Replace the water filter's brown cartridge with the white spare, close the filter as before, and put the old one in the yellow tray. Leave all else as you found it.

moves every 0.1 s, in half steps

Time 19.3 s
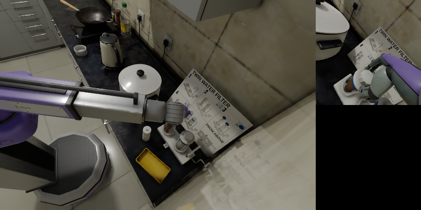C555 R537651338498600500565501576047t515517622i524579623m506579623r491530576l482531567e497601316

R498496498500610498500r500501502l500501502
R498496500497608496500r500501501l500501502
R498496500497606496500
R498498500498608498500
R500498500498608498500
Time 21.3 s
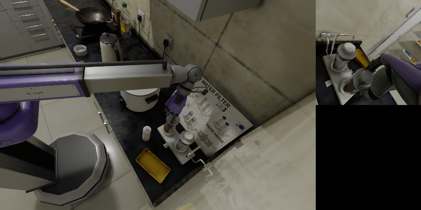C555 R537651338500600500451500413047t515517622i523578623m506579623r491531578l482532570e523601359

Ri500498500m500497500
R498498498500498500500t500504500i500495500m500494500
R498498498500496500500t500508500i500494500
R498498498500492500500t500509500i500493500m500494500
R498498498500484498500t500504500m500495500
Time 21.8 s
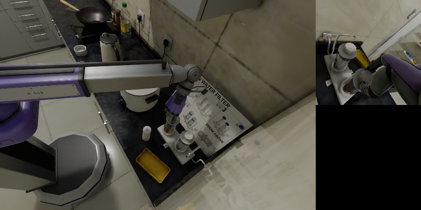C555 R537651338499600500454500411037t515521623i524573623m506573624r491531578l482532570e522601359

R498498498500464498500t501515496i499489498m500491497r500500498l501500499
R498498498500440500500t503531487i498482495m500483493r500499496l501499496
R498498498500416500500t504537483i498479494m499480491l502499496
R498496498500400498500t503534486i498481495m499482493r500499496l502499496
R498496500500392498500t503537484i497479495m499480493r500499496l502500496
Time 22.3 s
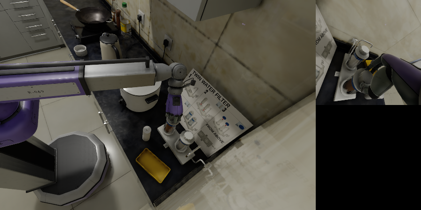C555 R537651338499600500518500402033t516523622i524570623m505571623r492530574l483531565e506601360

R498496498500390498500i497479495r500499496l501499496
R496496499502388498500t502533486i498480495m501482493r500499496l501499496
R496496499502390500500t502529489i499483496m501485494r500499496l500499496
R496496499502390500500t500523492i499485497m501487496r500499496
R498496498502390498500t500519494i498488497m500489496r500499496l500500498
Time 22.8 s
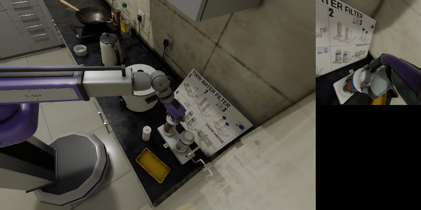C555 R537651338498600500591501459033t516523622i525571623m506571623r492529569l483530559e487600345

R496496499502390498500t500517495i498489498m500490497r500499496l500501498
R496498499502390498500t500515496i498490498m500491497r500500496
R498496498504390499500t500516495i498489498m500490497
R497496496504390499500t501523493i498485497m500486496
R497496496504390499500t502528490i498482496m500483494r500501497
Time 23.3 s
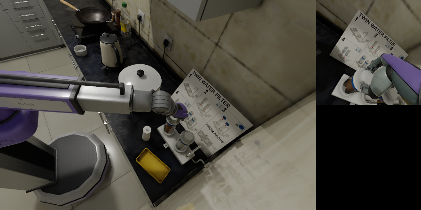C555 R537651339500600499586500552034t515523622i524571623m506572623r492528565l483531557e488601324

R498496498502388502500t502531489i498481496m500482494
R498496498502388502500t502530489
R498496498502388502500m500483494
R497496496502390502500t502528490i498484496m500485494
R498496498500390502500t502524492i498486497m500486495l501500500
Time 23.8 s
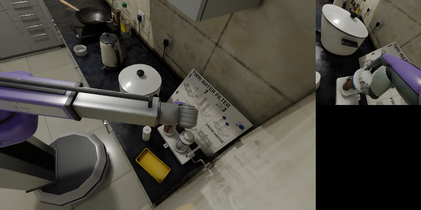C555 R537651339501600500506500600033t514523622i524570623m506571623r492529564l483531557e510600313

R500496498500388502500t502522493i498487497m500488496
R500496498501394504500t502520494i498488498
R500496498501432504500i498489498m500489497
R498496498500472502500t501519495
Rm500490497
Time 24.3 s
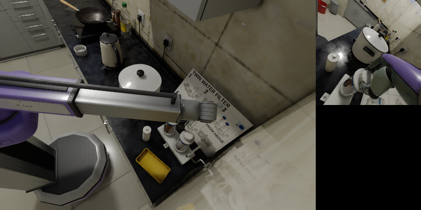C555 R537651339500600500448500586034t515522622i524571623m506571623r492529564l483531556e529600318

hold
hold
R500498498500504500500t501510498i499494499m500495499r500500499
R500498498500508500500t500499500i500499500m500499500r500500501
R498498498500516500500i500501500m500501500r499500500
R498498498500526500500t500499500r500500499
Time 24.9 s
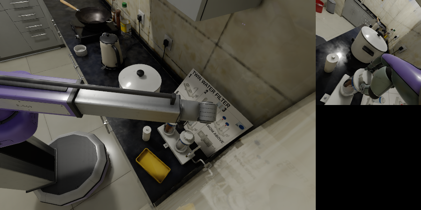C555 R537651338500600500453500588037t514520622i524572623m506573624r492529565l483531556e528600317

R500498498500548500500i500501500m500501500r500500499
R500498498500568500500t501499500
R498498498500588500500t501495500i499505500m500505500r500500501l500500501
R496498499500600500500t501494499i499507499m500505499r500500503l499500505
R496498501500608498500t500497500r499501509
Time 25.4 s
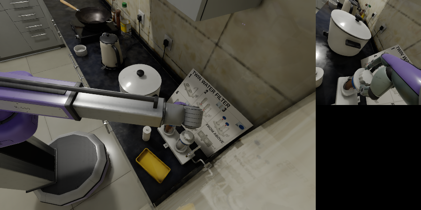C555 R537651338499600500514500599045t515517622i524577623m506577624r492529566l483531557e512600312

R498496500500608498500i500502500l500501509
R498496500500608498500t500501500i500499500r499501506l500501507
R498498500500606498500m500499500r500502506l500501507
R496498501499608496500t500501500r500501503l500501503
R496498501497608496500r500501503l500501502
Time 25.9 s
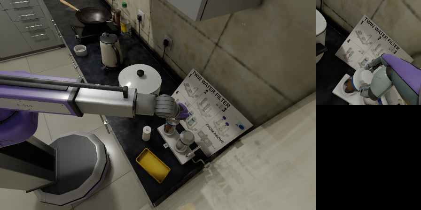C555 R537651338498600501589501546047t515516622i524578623m506578623r492531577l482532568e489600322

R498498500498608498500l500501503
R500496500498608498500l500500502
R500496500498608498500
R498498500496606499500l500500501
R500498500496608499500
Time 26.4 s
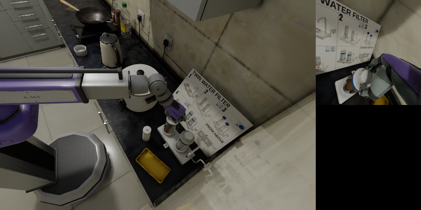C555 R536651338499600502589502455046t515517622i524578623m506578623r492531578l482532569e485600343

R500498500496608501500
R500498500498610500500l500500501
R500498500498610500500
R500496500496608503500
R500496498499606504500
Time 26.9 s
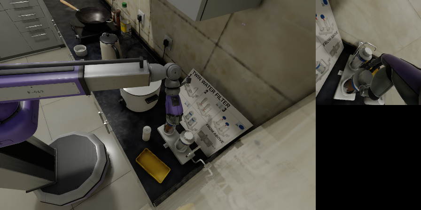C555 R537651338501600501516501401046t515517622i524578623m506578623r491531578l482532570e503600359

R498498498498608502500
R498498498498602502500
R500498500499566504500
hold
hold
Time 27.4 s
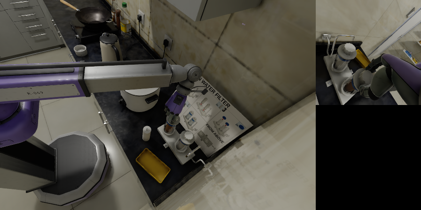C555 R537651339500600500451500413046t515517622i524578623m506578623r491531578l482532570e522600359

R496496499
R498498498500500500500
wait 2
R498498498500498500500t500503500i500497500m500497500
R498498498500496500500t500506500i500495500m500495500
R498498498500492500500
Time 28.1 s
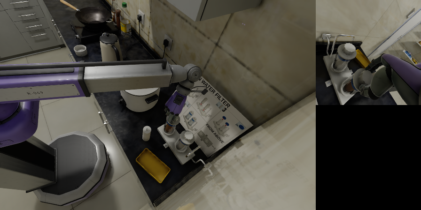C555 R537651338500600500452500412042t515519622i524576623m506575623r491531578l482532570e522600359

R498496498500486500500i500496500m501495500
R498496498500464500500t500499500i500496500m501495500
R498498498502440500500m501500500
R498498498502416500500t499501499i500501500m500499499
R498498500500400498500t501520495i499494499m499492497r500499497l501500499
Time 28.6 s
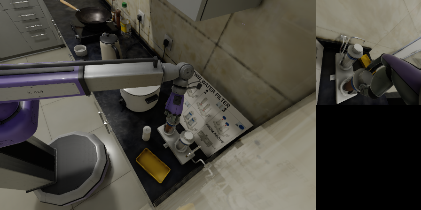C555 R537651338499600501490501401038t515519622i524572623m507573623r491531578l482532570e512600360

R498496500500392498500t503536486i498484496m499482493r500499496l501499496
R498496500500390498500t505545478i497475493m499476490
R498496498502390498500t504542479r500499496l502499496
R498496498502388498500t504543479m500476490r500499496l502500496
R498496498502388498500t504541480r500499496
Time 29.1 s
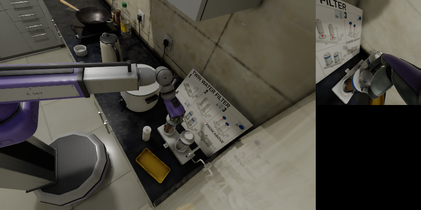C555 R537651339498600500575501434033t516524622i523572623m506571622r492530574l483531565e489600349

R498496498502388498500t503538483i498478495m500478492r500499496l501499496
R498498498502388498500t502533486i498482496m499481493r500499496l500499496
R498498498502388498500t502529489i498485497m499484495r500499496
R498498498504390497500t501524492i498488498m499486496r500499496l500500497
R498498498504390499500t501520493i498489498m499488496r500499496
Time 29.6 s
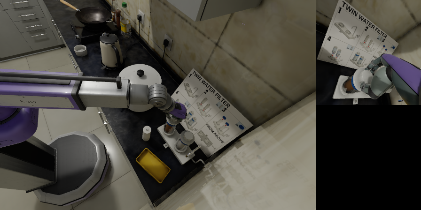C555 R537651338499600499597501526033t516524622i524572623m506572623r492528569l483530559e486600328

R498498498504390499500t500518494m500489496r500500496
R498498498502388500500t500517495m500488496l500501499
R498496498502386502500t501521494i499487498m500486496r500500497
R498496500502388502500t502528490i498484496m500483494r500500497
R500496498502388502500t503532488i498483496m500482493
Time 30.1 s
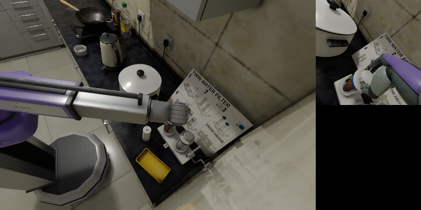C555 R537650339500600499534501594034t515523622i524571623m505571623r492528565l483531557e505600314

R498496498502388502500t503531488m500483494r500501498
R498496498500388502500
R498496498500396502500
R500496498500432502500
R498496498501472504500
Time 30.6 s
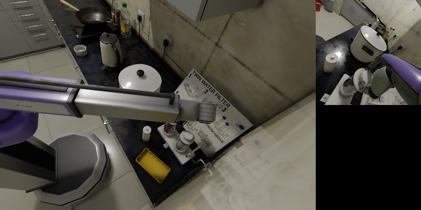C555 R537650338501600500450500587033t515523622i524571623m505571623r492529564l483531556e528600317

R498496498500494502500t502529489i498485496
Rt502528490i498485497m501484494
Rt502527491i498486497m501485495
R498498498500502500500t501514497i499493499m500492498
R498498498500506500500t500501500i500499500m499500500r500500501
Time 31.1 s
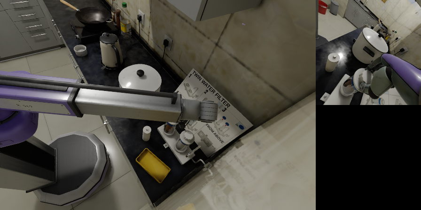C555 R537650338500600500448500586034t515523622i524572623m506571623r492529564l483531556e529600318

R498498498500512500500t500499500i500501500m499500500r500500501
R498498498500520500500m500501500r500500499
R498498500500536500500t501500500i500501500r500500499
R498498500500558500500t501499500m500501500
R498498500500580500500t501495499i500505500m500504499r500500501
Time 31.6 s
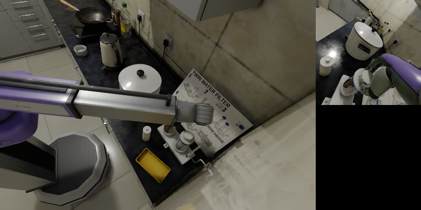C555 R537650339500600500472500596038t514520622i524574623m505573623r493529565l483531557e523600315

R498498498500596500500t502494499i500506500m500505499r499500503l499501504
R498496498502606498500t501496500i500504500m501504500r499501509l499500506
R496496499502608498500t500499500l500500510
R496498499500608498500r500501506l500500506
R498498500500608498500t500501500r500502505l500501506
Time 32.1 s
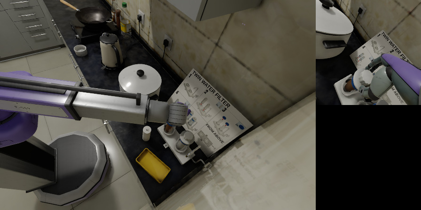C555 R537650338499600500558501582047t515516621i524579623m506579623r492530574l482531565e499600315

R498498500500608498500r500501503
R498496500500608498500r500501503
R498496500498608498500l500501502
R498498502498606498500t500501500
R498498502498608498500l500500502
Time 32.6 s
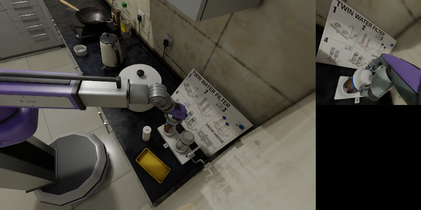C555 R537650338498600501600502501047t515516622i524579623m506579623r492531578l482533569e484600332

R498496500496608499500
R500496500496608499500
R500496500496608499500
R500498500496610501500
R500498500498610500500
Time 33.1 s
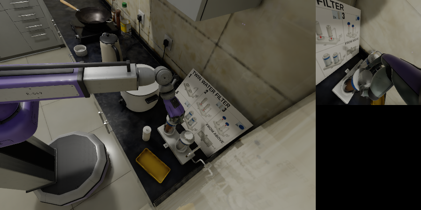C555 R536650338500600501559501419047t515517622i524579623m506579623r492531578l482532570e492600353

R500498500498608500500
R500498498498608502500
R500498498499608504500
R500498500499608504500
R500496500498586502500
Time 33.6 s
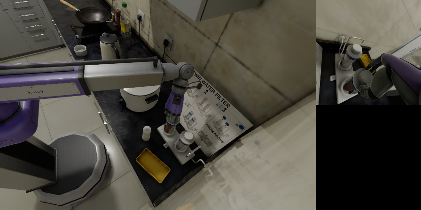C555 R537650339501600501469501405047t515517622i524579623m506579623r492531578l482532570e516600360

R500496498498546502500
hold
hold
hold
R498498498500498500500i499498500m500498500
R498498498500496500500t500504500i499495500m500495500
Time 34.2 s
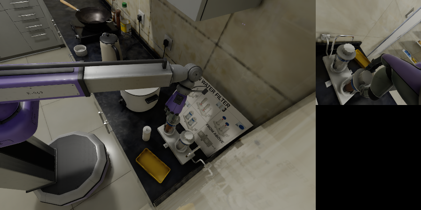C555 R537650338500600500451500413046t515517622i524578623m506578623r492531578l482532570e522600359

R498498500500492500500t500507500m500495500
R498498500500484500500t500508500i500495500m500495500
R498498498500464500500t500503500i500496500m500495500
R498498498500440500500t499499500i501500500m500499500
R498498498500416500500t500516495i499492499m500491497r500500498l501500499
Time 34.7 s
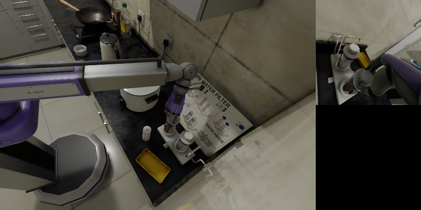C555 R537650338500600500474500403037t516521622i524573623m506573623r492531578l482532570e516600361

R498498498502400500500t503534487i498484497m500483494r500499496l501499496
R498498498502390498500t504544478i497477494m499477490l502499496
R498496498500388498500r500499496l502499496
R498496498500388498500t504543478i498476493m499476490r500499496l502500496
R497496496502390498500t503541480i498477494m500477491r500499496l501499496
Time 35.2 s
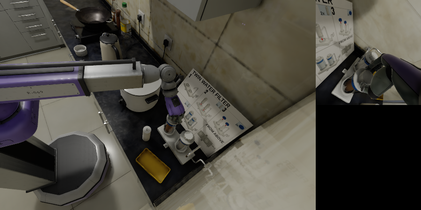C555 R537650339498600500562501422033t517524621i523572623m505572623r492530574l483531565e493600353

R497496496502390498500t502538483i499479495m501479492r500499496l501499496
R497498496502390498500t501533486i499482496m501481493r500499496l500499496
R498498498502390498500t500528490i499485497m501484495r500499496
R498498498504390497500t499523492i498488498m500486496r500499496l500500498
R498498498504390499500t499520494i498490498m499488496r500499496l501501498
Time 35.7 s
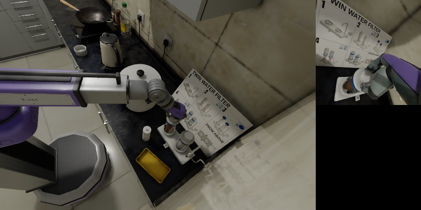C555 R537650339499600499600501506034t515524622i524572623m507572623r492528568l483530559e484600332

R499498496502390500500t500517496i499491499m499489497r500500496
R500498498502388500500t500516496l500501499
R500498498504388499500t501521494i499490498m500488496
R500498498504390501500t501523493i498489498m500487496r499500497
R500498498502388502500
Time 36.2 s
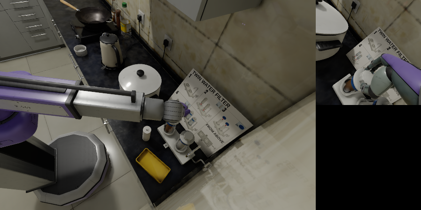C555 R537650339500600499551500586034t515523622i524571623m506572623r492528565l483531557e500600315

R500498498502388502500t501526491i498488497m500485495r500501498
R500498498502388502500t502528490i499486497
R500498498500390502500
R500498500500396502500t502530488i498485497m499483494l501500500
R500496500501432504500t502531488m499482494
